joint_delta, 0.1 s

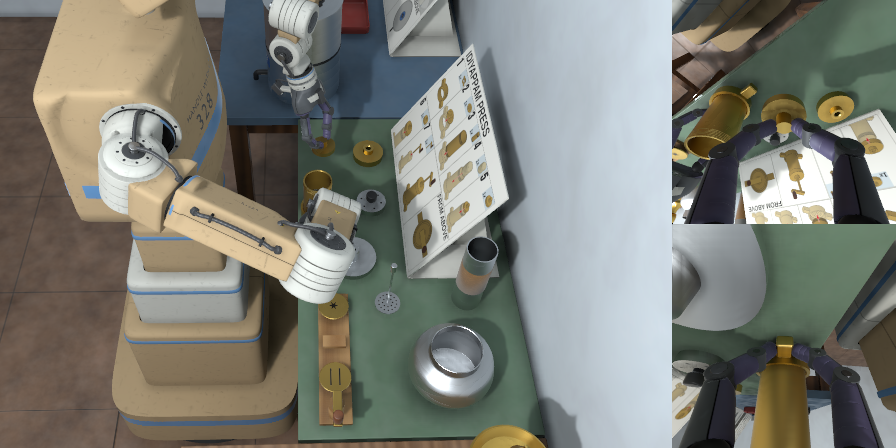R joints 79 27 -118 106 -30 -8 -25, 305 -61 16, -3 52 -85, -100 -7 0, 14, tips 0 -15 146, 0 15 146. L joints 99 12 -110 130 -70 -24 85, 314 101 117, 27 -15 -95, 51 86 0, 13, tips 0 15 145, 0 -14 146. Torso joints 496. Base. Camera 278 -942 1219, 4 59 -80, 100 -3 3

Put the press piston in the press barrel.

R496498499495503501496486t500505498i500494498 L571450525495511575537487t500491496i500513495 T503 B500500500
